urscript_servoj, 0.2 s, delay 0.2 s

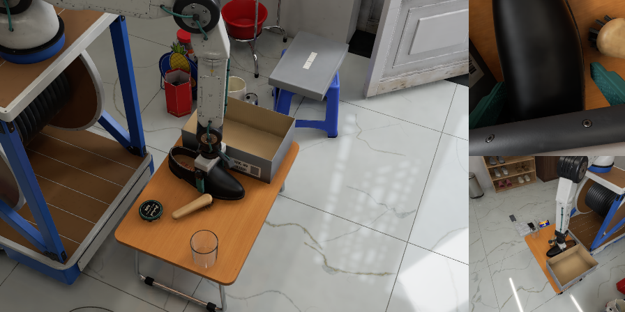R joints -24 92 91 0 -3 30, 644 149 307, 0 0 -100, -10 -99 0, 110. Camera 1188 -877 1749, -27 60 -76, 91 42 1
servoj([-0.4126, 1.6108, 1.5815, -0.0031, -0.0466, 0.5190])
rq_move(1)

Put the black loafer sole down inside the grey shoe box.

servoj([-0.4346, 1.6106, 1.6307, -0.0020, -0.0959, 0.5489])
